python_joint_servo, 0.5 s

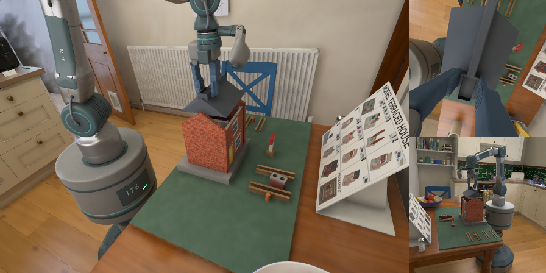R joints -31 5 105 1 69 112, 409 235 1068, 0 1 -100, 99 16 0, 33. Torso joints 87. Base. Camera 774 -278 1341, -52 63 -57, 81 58 -9
arm.servo_j([-0.550, 0.096, 1.839, 0.010, 1.202, 1.956])
arm.gripper.move(0.033)
torso.move(0.087)
base.move(0.000, 0.000, 0.000)

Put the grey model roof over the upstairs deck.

arm.servo_j([-0.547, 0.118, 1.897, 0.013, 1.121, 1.951])
arm.gripper.move(0.024)
